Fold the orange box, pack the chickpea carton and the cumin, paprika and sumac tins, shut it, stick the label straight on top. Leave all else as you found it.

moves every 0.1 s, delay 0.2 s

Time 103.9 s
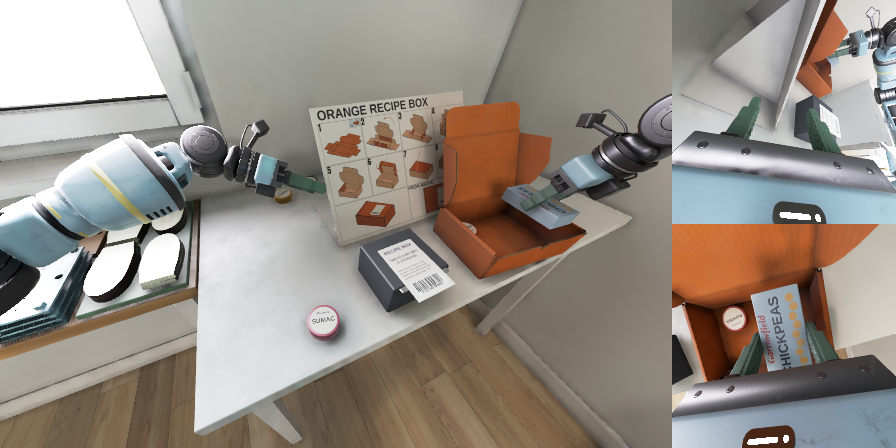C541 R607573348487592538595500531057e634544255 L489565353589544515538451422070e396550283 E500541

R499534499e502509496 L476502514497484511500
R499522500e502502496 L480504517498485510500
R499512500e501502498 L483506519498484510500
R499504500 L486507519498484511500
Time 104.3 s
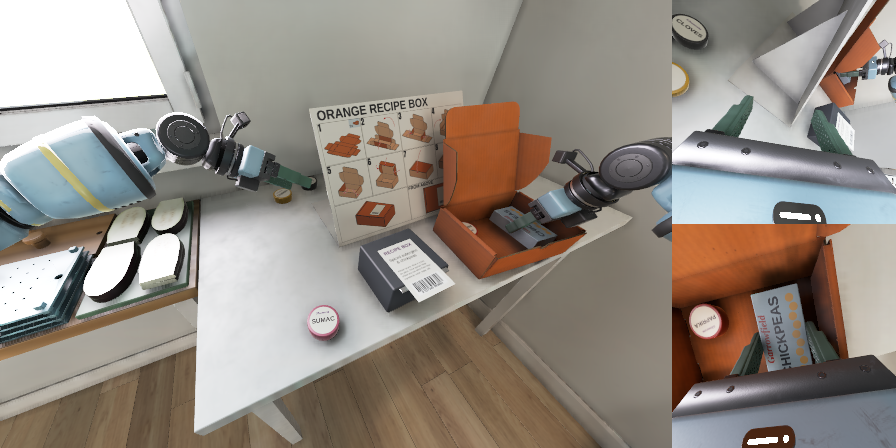C541 R607589349487592538595500531057e634550254 L479565357578556530559454433082e390541280 E500541

R500502500500500500512 L488506518498484511500
L489507519497484511500e515478506
L489508521497484511500e519480507
R500500500 L489508522498484511500e522482508
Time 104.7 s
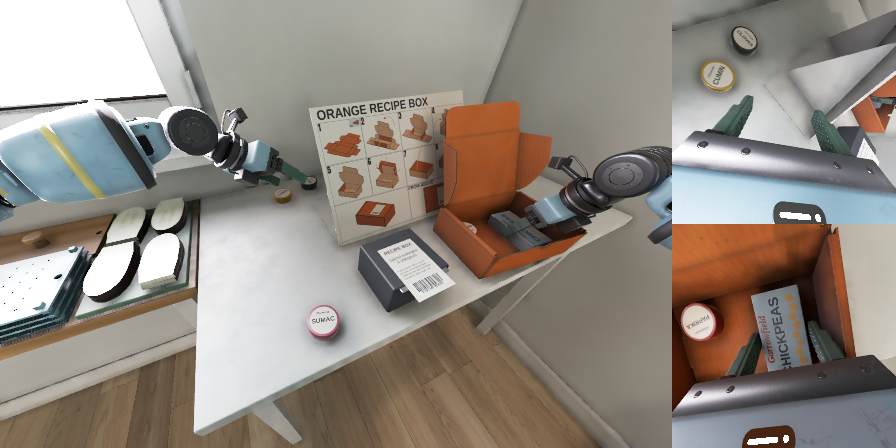C541 R607592349487591539595500531069e634550253 L472568366556569546581465454082e392532280 E500541

R500496500 L488508522498484510500
R500476500 L488507522498484510500
R499456500 L488508522498484511500
R499450499 L489508522498485511500
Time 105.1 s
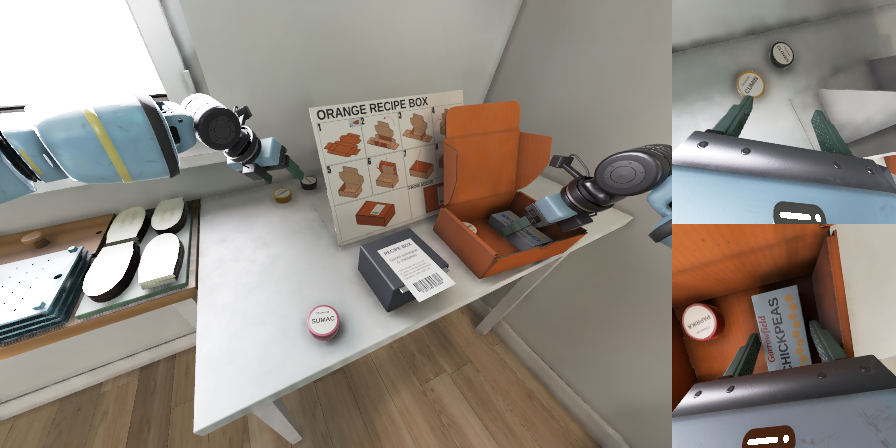C541 R607590348488592538595500531069e634550253 L467571376532578554595477477082e401525284 E500541

R496454498500500500517 L489508522497484511500
R480467491499500500500e498486503 L488508521498484511500
R462479482 L490506520498485510500
R454487478 L493504512499491506500
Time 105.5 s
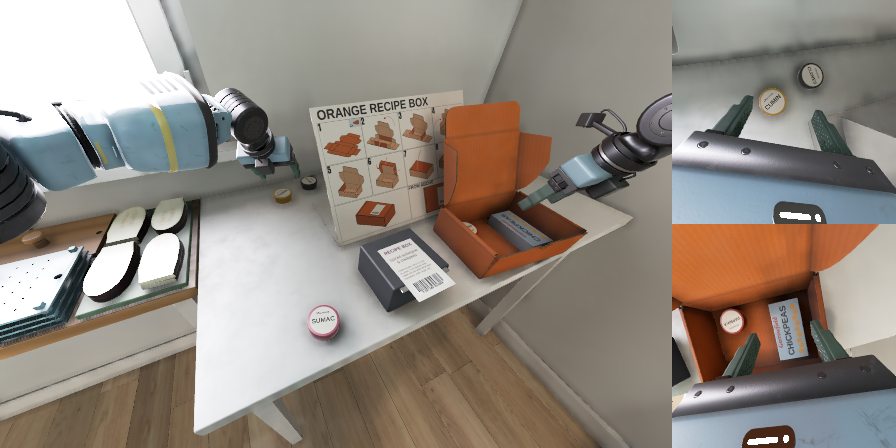C541 R606570348488591539595500531079e633544256 L462575386505583555600493501082e416524289 E500541

R452491477499500500500
R452495477498500499500 L499500500
R451497477
R451499477499500500500e491497513
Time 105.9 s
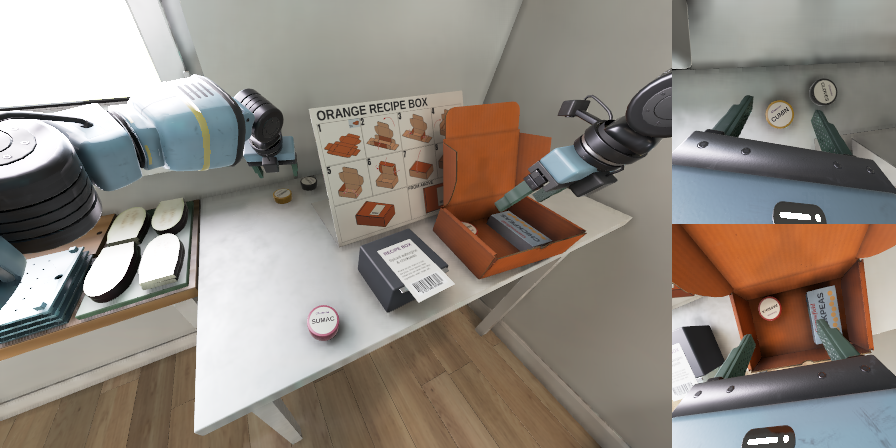C541 R586565338488592537595500531086e633542257 L459577390493584554599500512082e428526292 E500541

R451500477498500500500e489495515
R452500477e484496519
R451500477e484496519
R451501477498500500500
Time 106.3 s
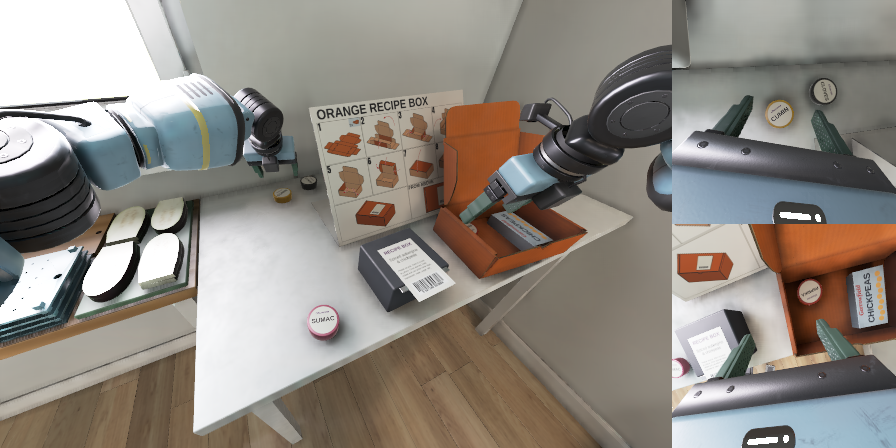C541 R567564329489593536595499531086e628540263 L459576390493584554599500512082e427526292 E500541

R452500477
R452500477
R452501476499500500500
R451500476498500500500e465492525
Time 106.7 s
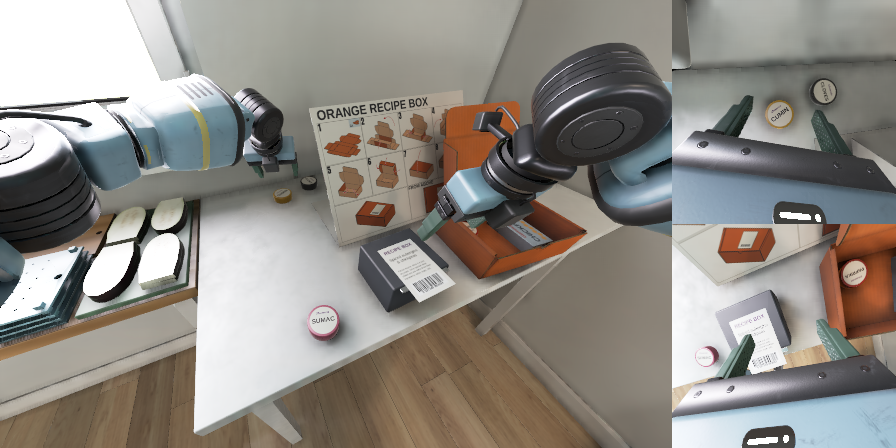C541 R543564317490594534595499530086e619538273 L459577390493584554599500512082e427526292 E500541

R451501477e460491524
R451503477499499500500e458492522
R452507477498499500500e456495520
R454513478498500500500e455498517
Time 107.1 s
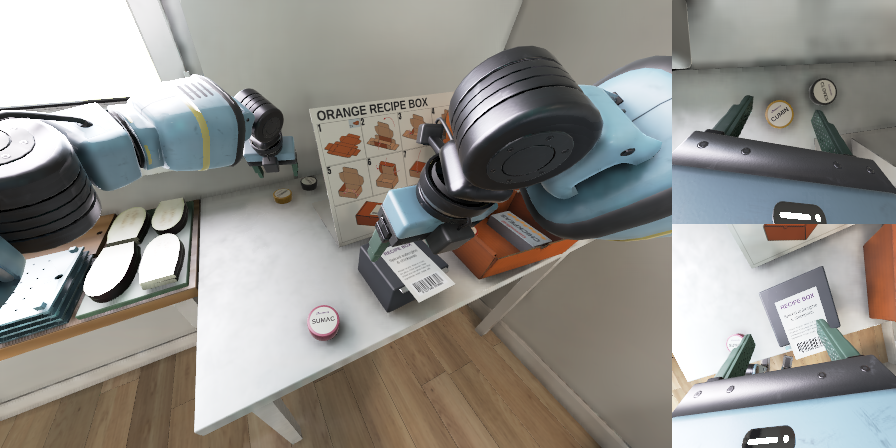C541 R524564308490594533595499530086e603536284 L459577390493584554599500512082e428526292 E500541

R456519479
R458525479499500500500
R462527481
R477517489
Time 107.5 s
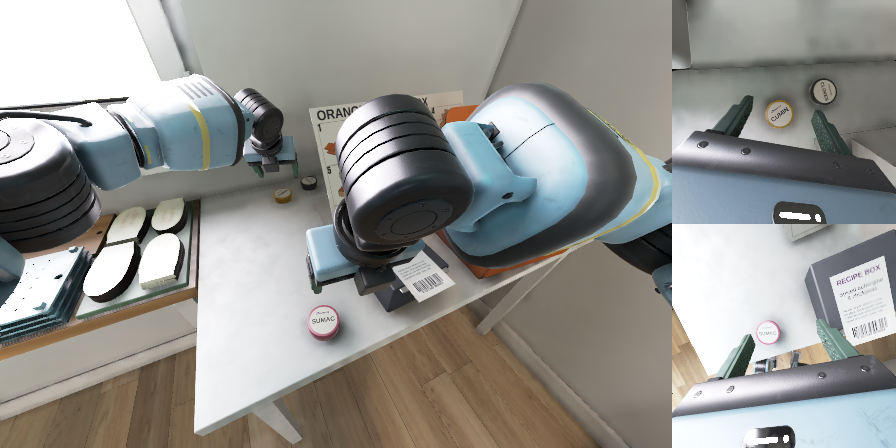C541 R501571296491595530595499531086e584535291 L459577390493584554599500512082e427526292 E500541

hold
R500500500
hold
R500504500 L500503500
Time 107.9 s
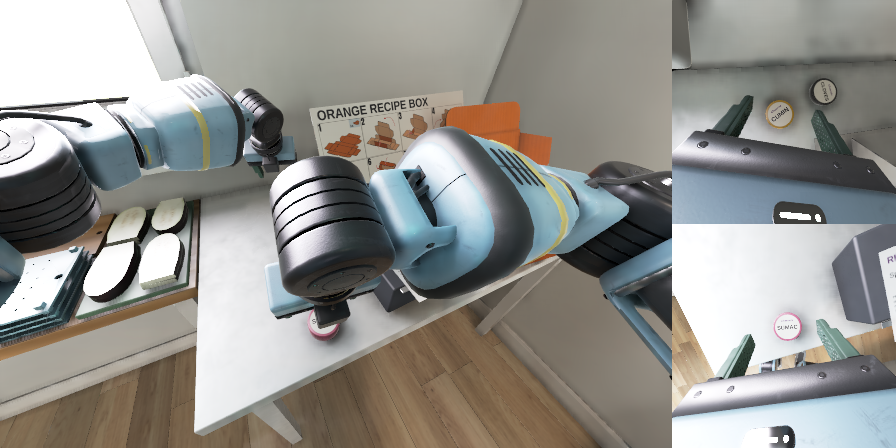C541 R493577292491595530595499530086e572538294 L459577390493584554599500512082e427526292 E500541

R499522501 L500520498
R498540501499499501500 L500537497e495513501
R498539501 L500538498e499514503
R499527500500500500500 L500526500e501511502
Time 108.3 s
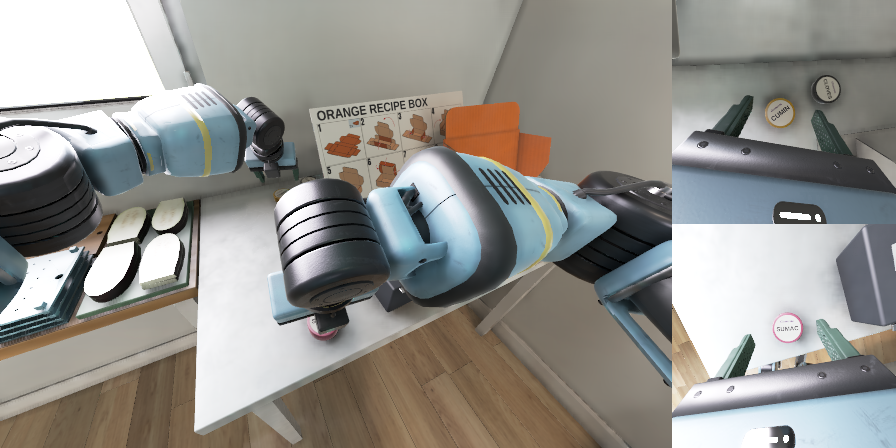C541 R493584292491595530595500531086e573540294 L459582389493584554599500512082e427527292 E500541

R500516499 L501515499
R500510499 L500509499
L500504500
hold
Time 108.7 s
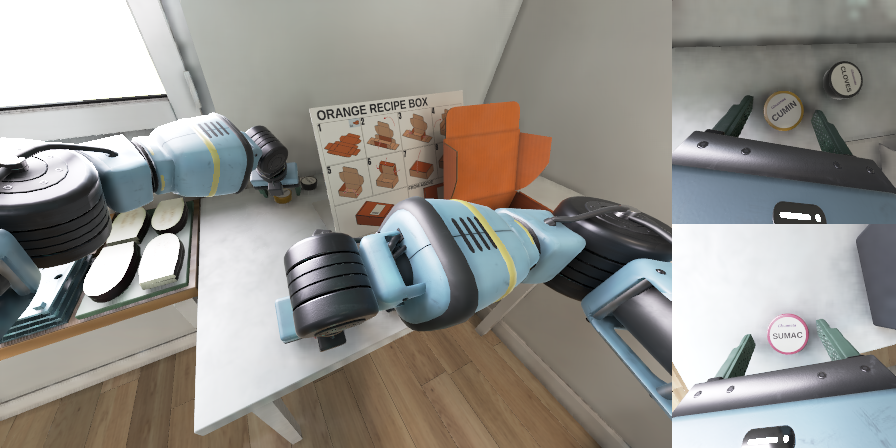C541 R493595292490595529595500531086e573548294 L460593389493584554599500512082e427532293 E500541

hold
R500500500500500500464 L500500500500500500468
hold
R500501500 L500501500
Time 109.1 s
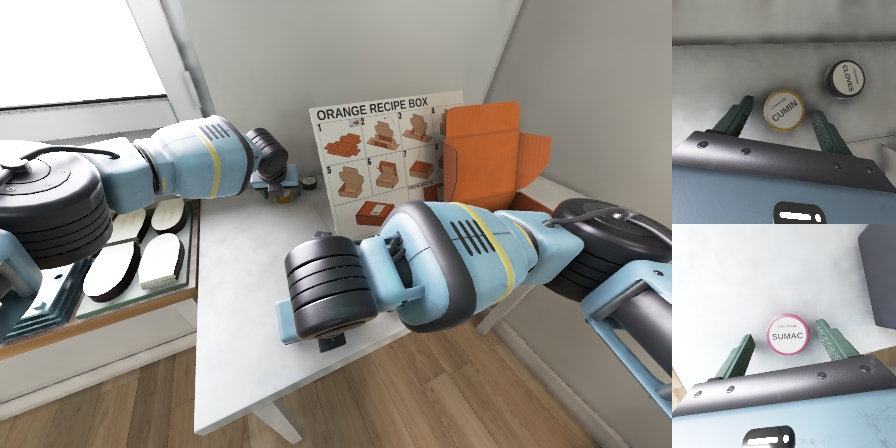C541 R493595292490595529595500531085e573549294 L459593389493584554599500512082e427533293 E500541

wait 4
L500501500
R500501500
R500502500 L500502500
R500500500 L500500500
R500490500 L500490500
R500476501 L500476500
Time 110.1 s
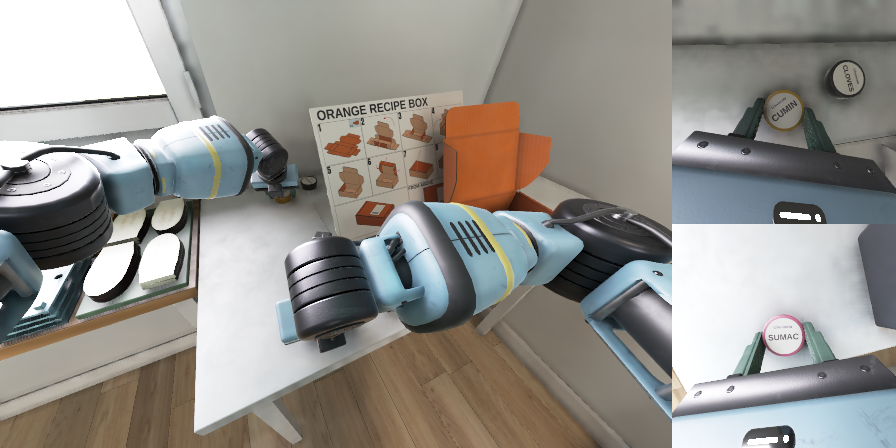C541 R492595292490595529595500531053e573549294 L459594389493584554599500512053e427533293 E500541

R500461500e499475501 L500460500
R500456499e497471500 L500455500
R500471500 L500471500
R500491500 L500491500
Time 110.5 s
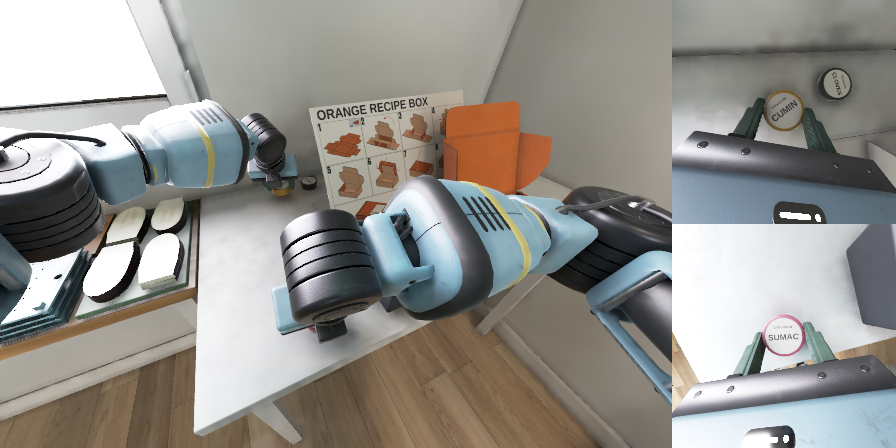C541 R493586292490595529595500531053e573543294 L460584389493584554599500512053e426528292 E500541

hold
R500500500
R500499500 L500498500
R500495500e499503500 L501494500e498504500
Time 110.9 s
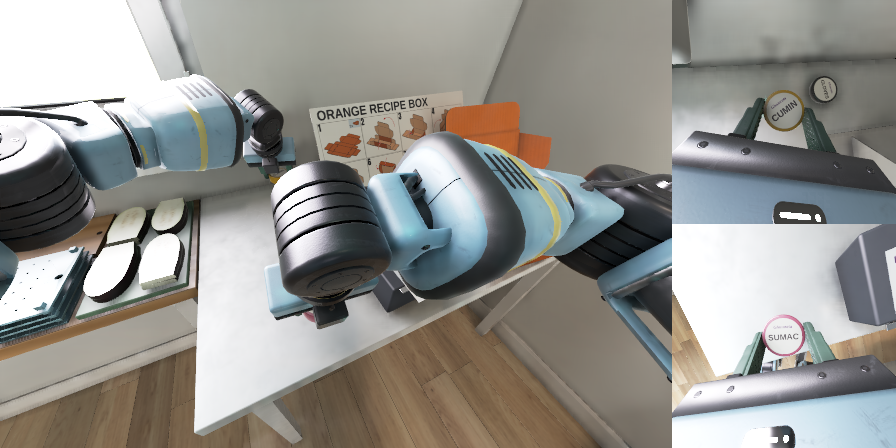C542 R493578292490595529595500531053e572539294 L460577389493584554599500512053e426525291 E500541

R500488500e498504499 L501487500e497507501
R500481500e497499497 L500480500501500500500e498505500
R500476500e496493497 L500473500e501500499
R500477500e496492497 L500475500e504497499
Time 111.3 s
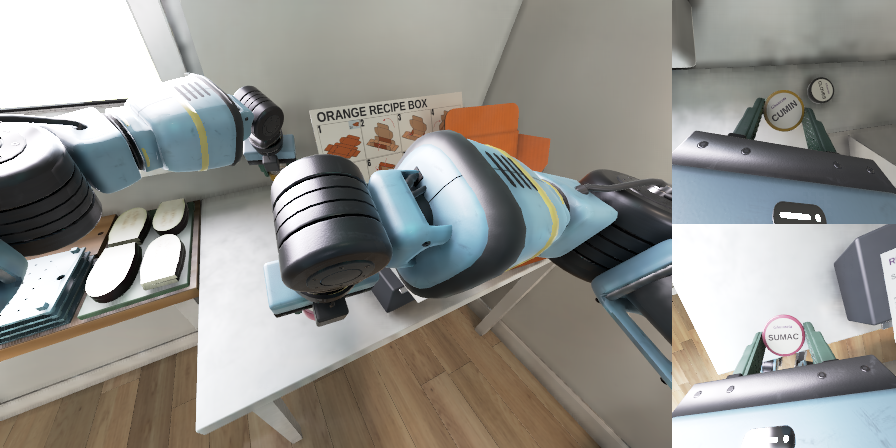C542 R493577293490595529595500531053e572541294 L460575389493584554599500512053e426528292 E500541

R500480500e497491497 L500480500e506495499
R500480500e498488497 L500480501e506492498
R500482500e498489497 L500482501e506491498
R500483500e498490497 L501483500e506491498
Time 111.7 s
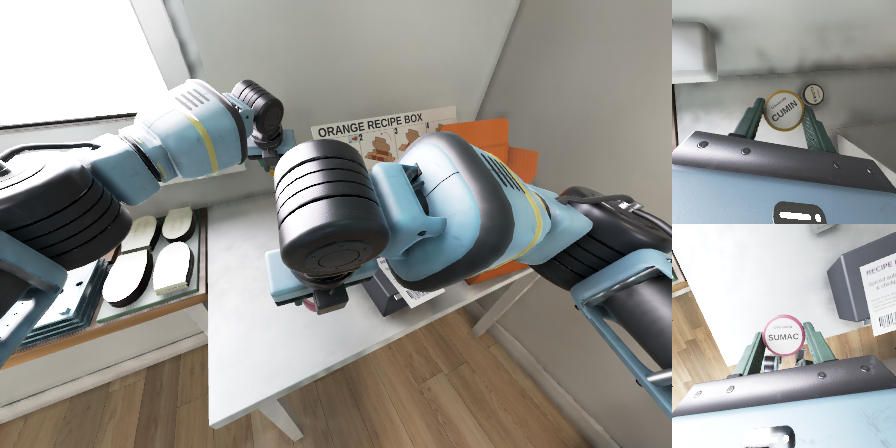C541 R493576295490595529595500531053e570545295 L460573391493584554599500512053e427535294 E500541

R500482500e498489497 L501482500e507491498
R500481500e498489497 L500481500e508491498
R500481500e497491496 L500482500e509491498
R500486500e498494495 L501487500e510492497
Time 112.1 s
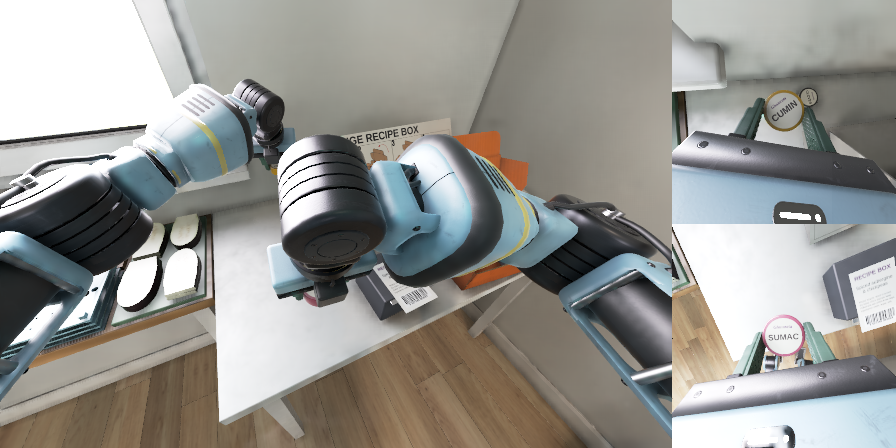C541 R493576297490595529595500531053e569549296 L460573394494584555599500512053e430539295 E500541

R500494500e498501496 Le508499499
Re498505498
L499502500
hold
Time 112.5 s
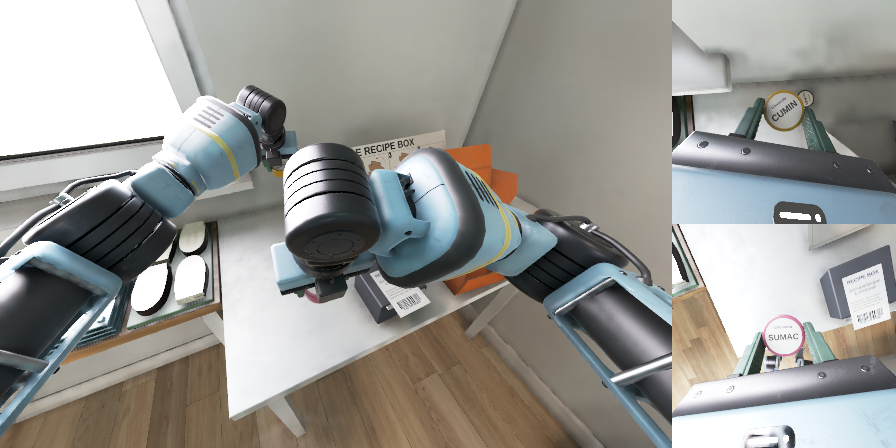C541 R493578300490595529595500531053e568556297 L460576396494584554599500512053e434546297 E500541

hold
R502500500500499500500 L501499498
R512501501500495500500e517494499 L503501488
R523502503500491500500e535487498 L505502475
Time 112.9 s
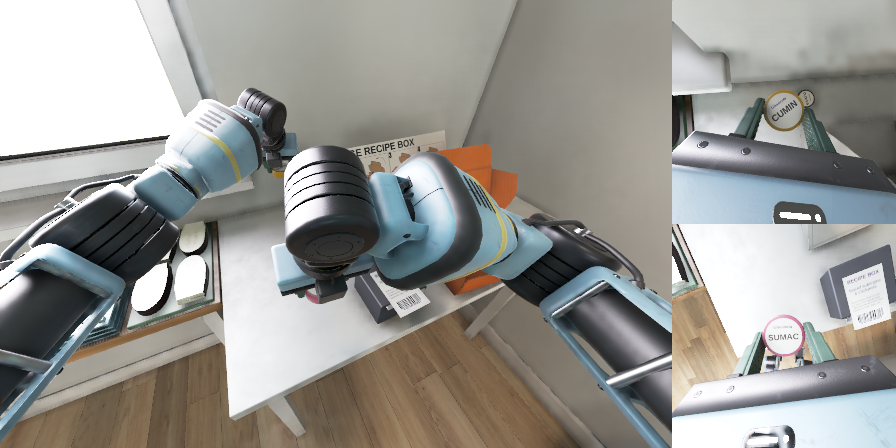C541 R493579300490595529595500531053e568557297 L460577396493584554599500512053e434547297 E500541

R528503503500489500500e543483495 L506502469
R533504503500487500500e549481490 L508503462499500500500
R539504504500484500500e555486484 L510502455e475520492
R544505504499483500500e555499478 L511504451e477521491
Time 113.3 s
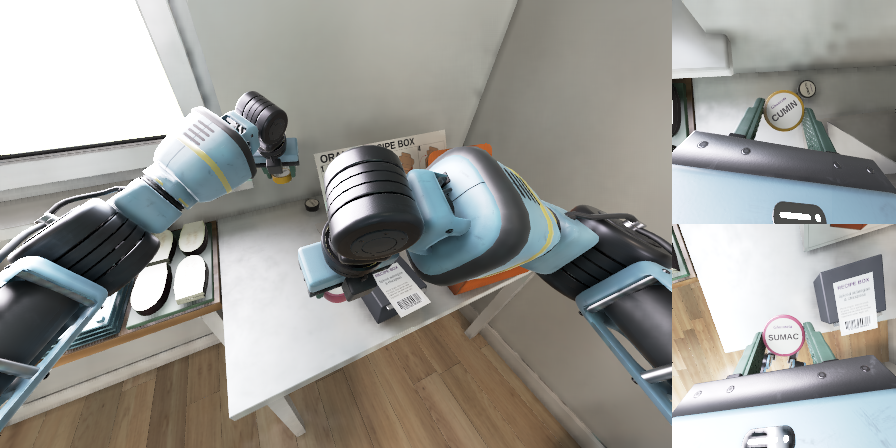C541 R501580301487595528591500542053e581552295 L461578387493583555599500512053e424552296 E500541

R546505504500482500500e553506473 L512504449
R546506504500482500500e551508469 L514504449
R545506504500482500500e545506467 L516504450499500499500
R546506504500481499500e541509465 L519505451
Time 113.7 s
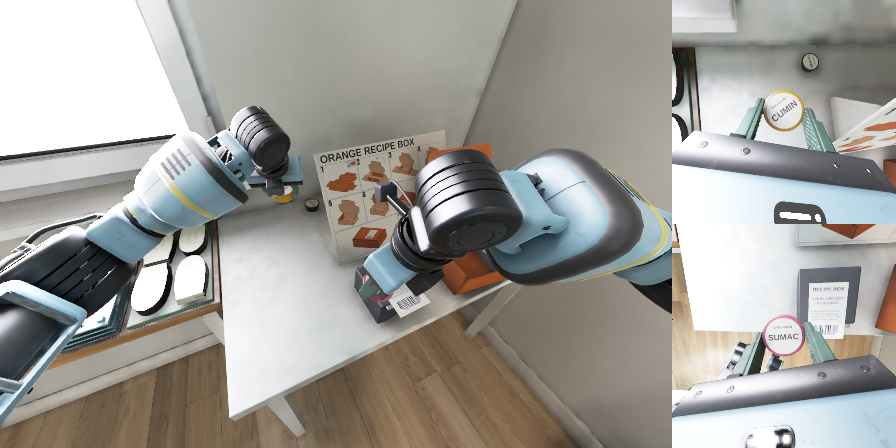C541 R517582302481595524579501561053e605550286 L465579370493583555599501512053e413561292 E500541

R546506505500481499500 L523505453e502503500
R546506505500482500500 L527506455e504490504
R546505504500482500500 L530506456e507480507
R546505503500481499500 L531506458e514474509
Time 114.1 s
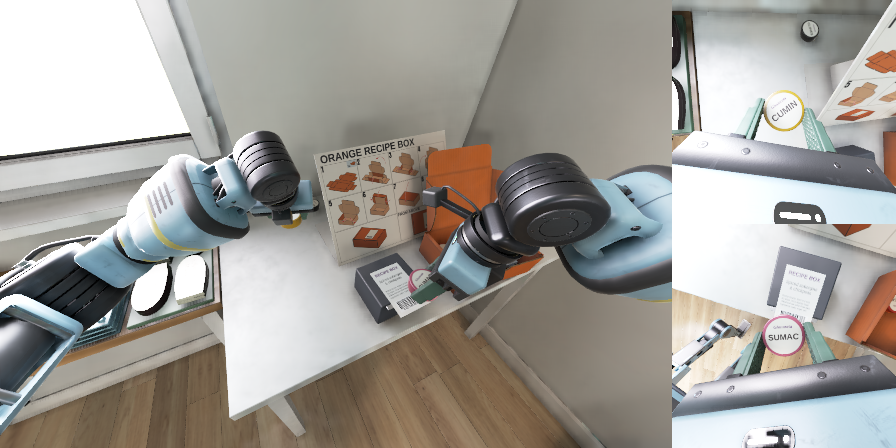C541 R539585305474595517556500583053e624554271 L474581346494584555599500512053e411565290 E500541

R546506504500481499500 L532506459e518473509
R546507504500481500500 L532507460499500500500e524472509
R547506504500482500500 L533507459e528469509
R535504502500486500500 L533507459e534468507
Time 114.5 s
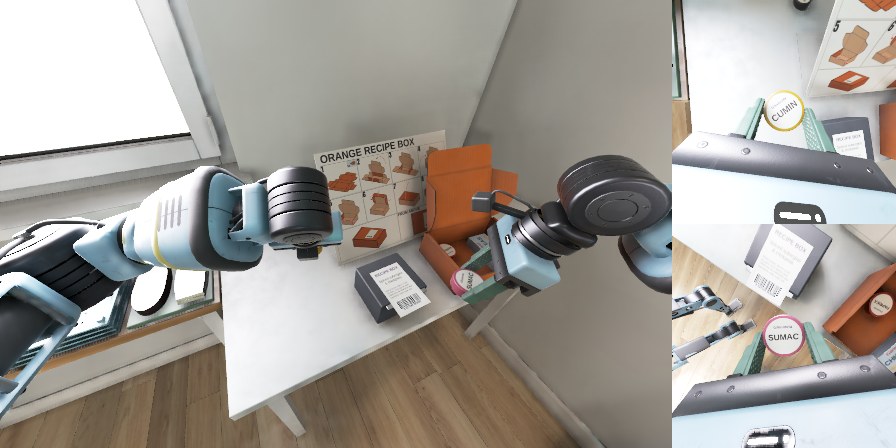C541 R560587307471595509531501595053e635553255 L487584328493583555599500512053e416555294 E500541

R514501501 L532505460e538467504
L532505461e542467501
R499500500 L531507461499499500500e546465497
L523505471e534475496
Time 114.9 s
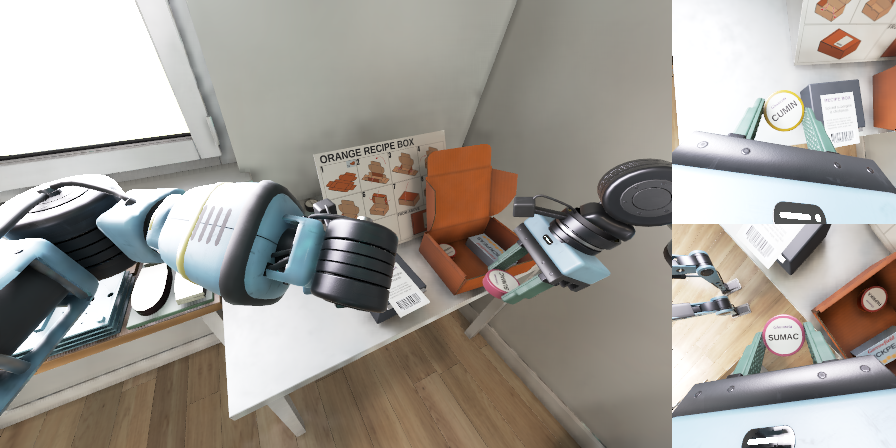C541 R574589308469595503512501599053e639552247 L502587310493583555599500512053e430541297 E500541

L510501487e516487497
L501500498e502497499
hold
hold
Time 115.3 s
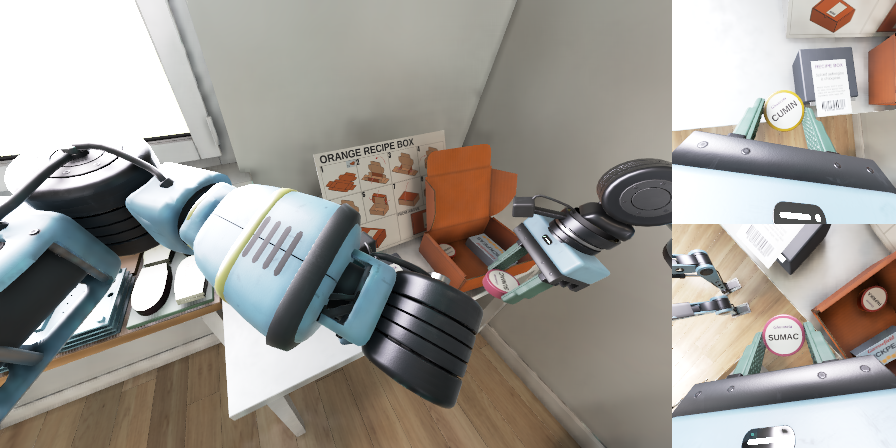C541 R574589308469595503512500599053e639552248 L512589298493584554599500513053e444531296 E500541

hold
hold
R500500500 L501500500
hold
hold
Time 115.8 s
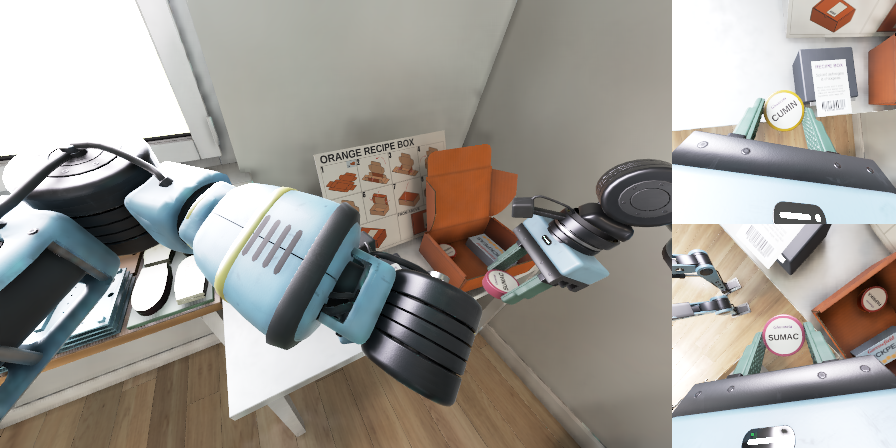C541 R574589308469595503512501599053e639552247 L512589298493584554599500513053e444531296 E500541

hold
B501499500
B502496501
B503492503
B504487505
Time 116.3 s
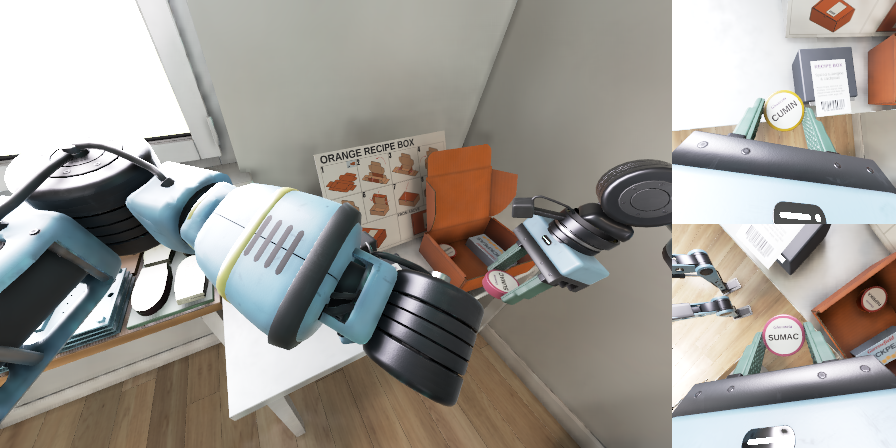C541 R574589308469595503512500599053e639552247 L512589298493584554599500513053e445531296 E500541

B505483507
B507480508
B508477509
L500500501 B509474509
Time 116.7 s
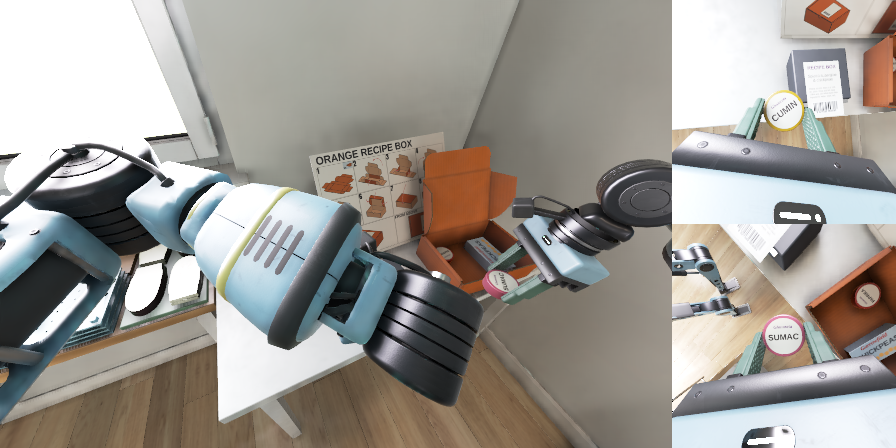C541 R574589308469595503513500599053e638552247 L512589298493584554599500513053e444531296 E500541

B510471511
B511469512
B512467513
B513465513
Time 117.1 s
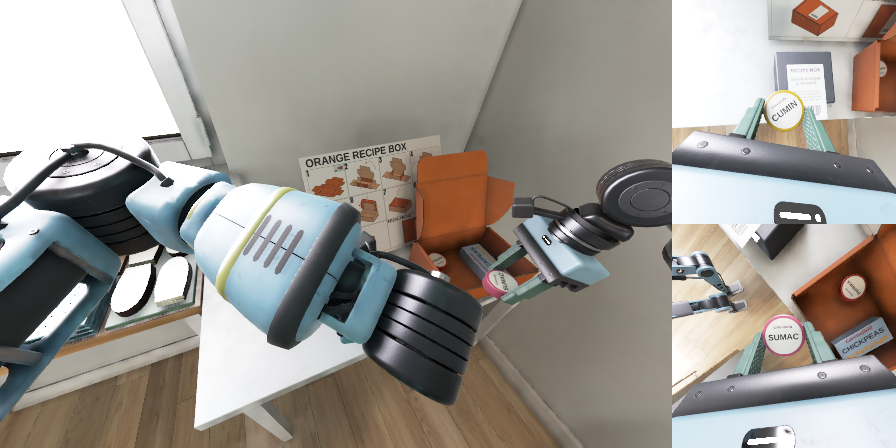C541 R574589308469595503513500599053e638552246 L512589298493584554599500513053e443531295 E500541

B513464514
B513463514
B514462514
B514462514
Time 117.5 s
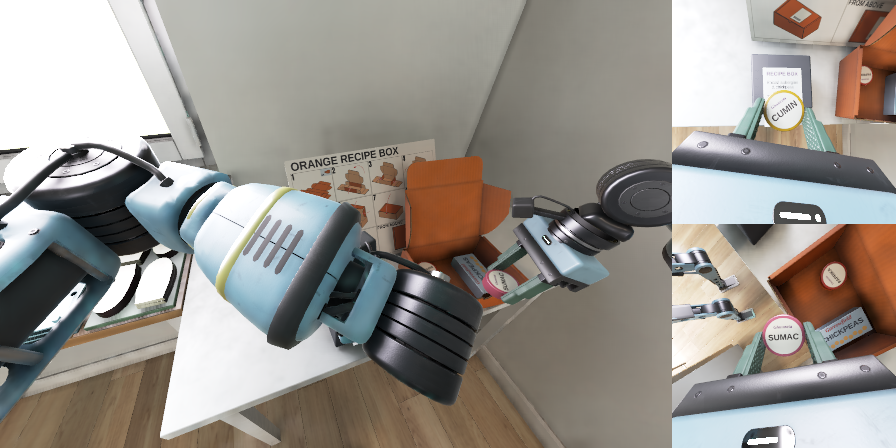C541 R574589308469595503512500599053e637552246 L512589298493584554599500513053e443531295 E500541

B513463515
B513464514
B513465513
B512467512
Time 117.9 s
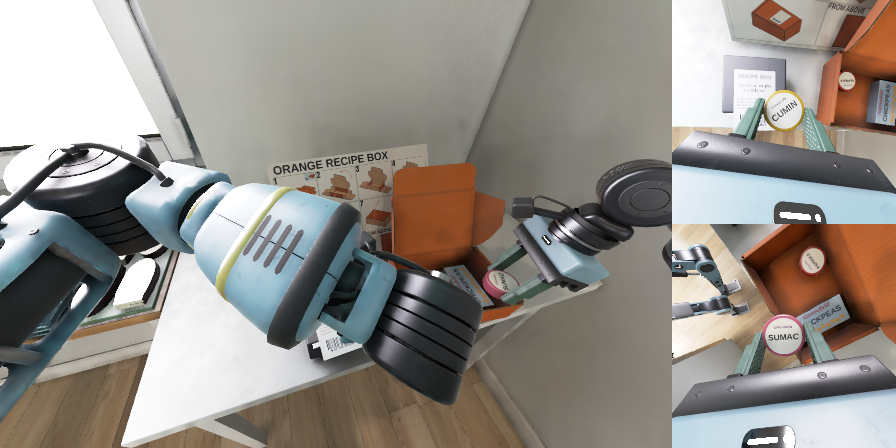C542 R574589308469595503512501599053e637552246 L512589298493584554599500513053e443531295 E500541

B511470512
B510472511
B509475510
B507478508
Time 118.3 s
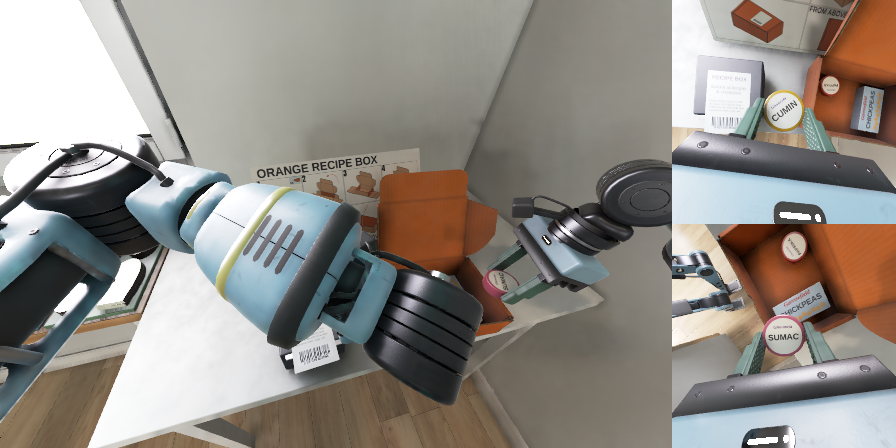C542 R574589308469595503512501599053e639552247 L512589298493584554599500513053e444531295 E500541

B506481507
B505485506
B504489505
B503493503
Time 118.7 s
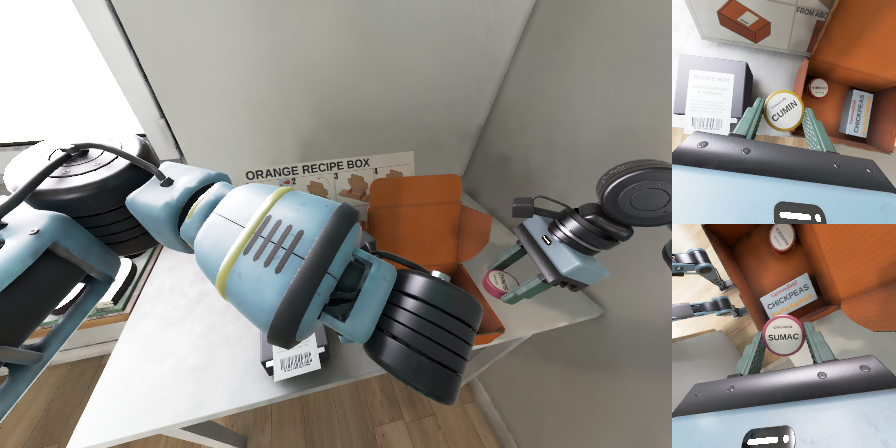C541 R574589308469595503512501599053e638552247 L512589298493584554599500513053e444531295 E500541

hold
hold
hold
L521508508497501500500
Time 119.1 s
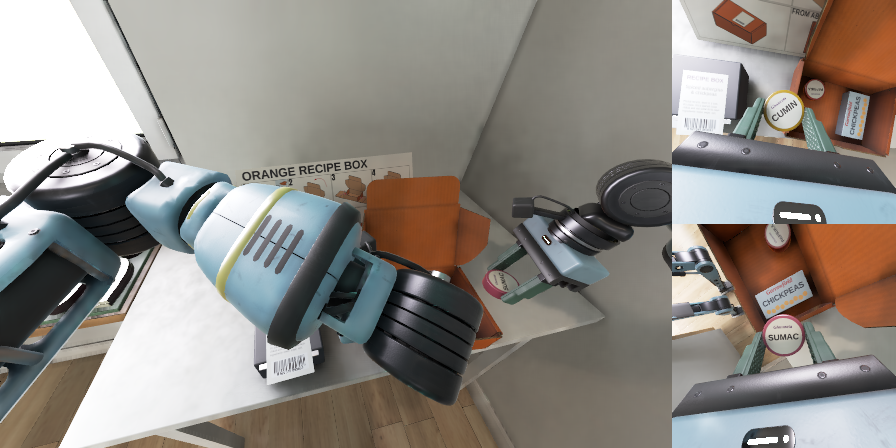C542 R574589308469595503512501599053e639552247 L512589298493584554599500513053e444531295 E500541

L542517515495502499500
L547526514496502499500
L540533510498501500500e534520494
L523541505e524521495
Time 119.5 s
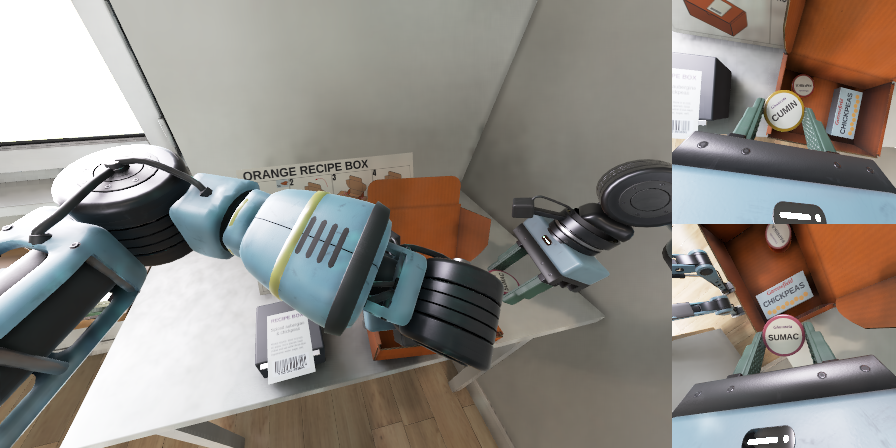C541 R574589308469595503513501599053e639552247 L523594302494587550599500511053e451534295 E500541

L508545501e509524498
L501541500e503523499
L500534500e501519499
L500522500e501512499
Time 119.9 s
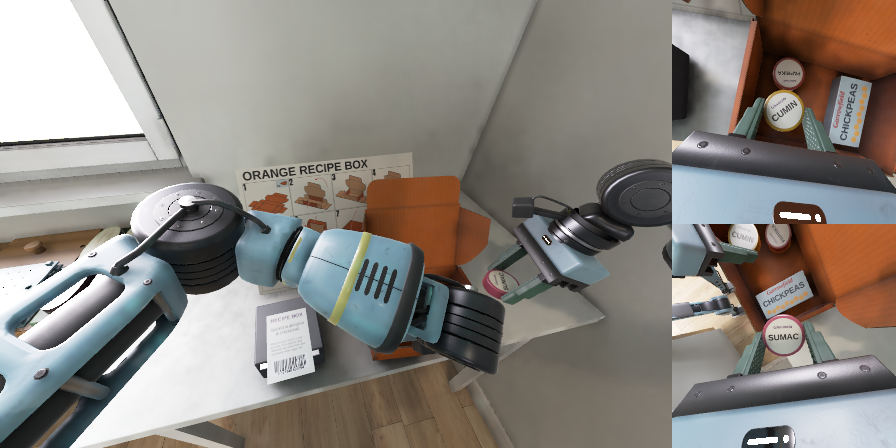C541 R574589308469595503512500599053e639552247 L532612304494587549599501511053e461544293 E500541

L500512500e501506499
L500505500499500500500
L500502499499500500510
hold
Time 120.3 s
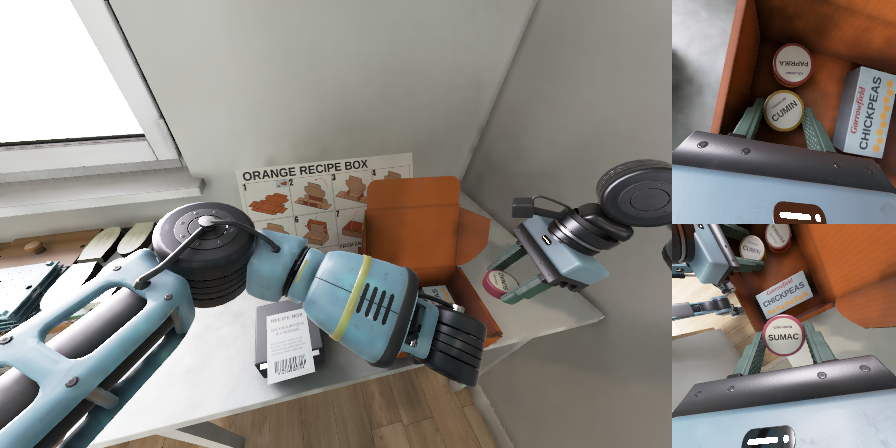C541 R574589308469595503512500599053e639552247 L532620304494587549599500511053e462550293 E500541

hold
hold
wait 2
L500495500
L500476500
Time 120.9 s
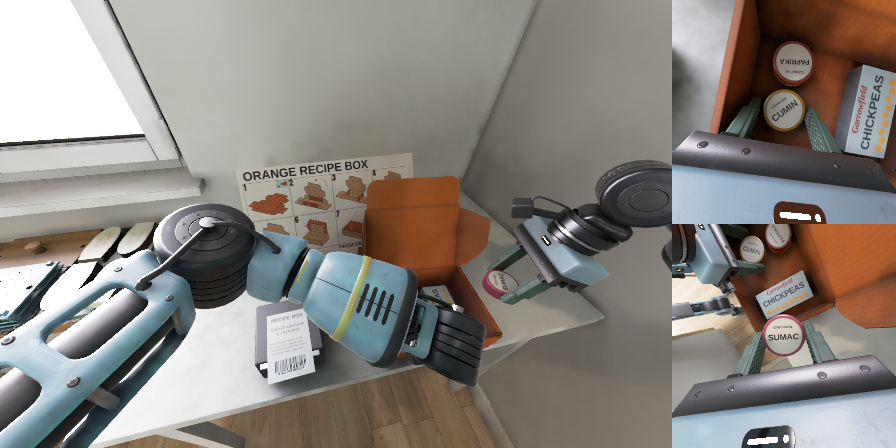C541 R574590308469595503513501599053e639552247 L532621304494587548599500511063e463551293 E500541

L499457501500500500487
L496449501e491471503
L491451501500502499500e486469503
L475464505500504497500
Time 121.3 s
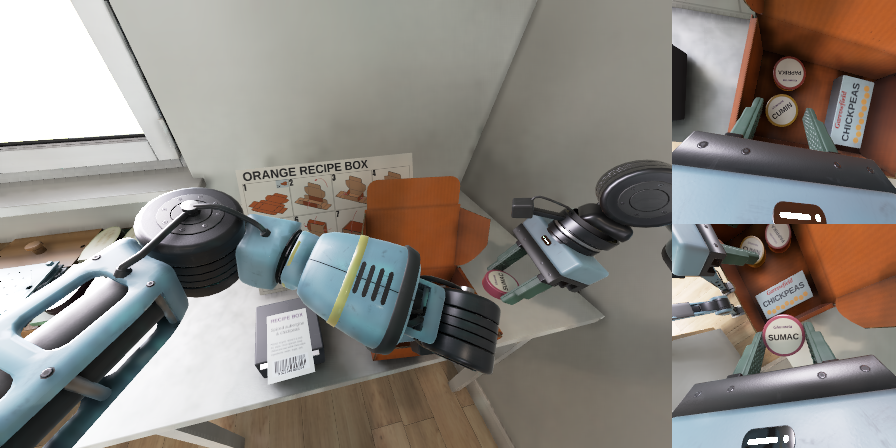C541 R574590308469595503512500599053e639552247 L532611304495587548599500511057e461546294 E500541

L460476508500507496500
L452483509500508495500
R498500501 L451485509501508495500e434492500
R488502502 L452485509501508496500e433490494
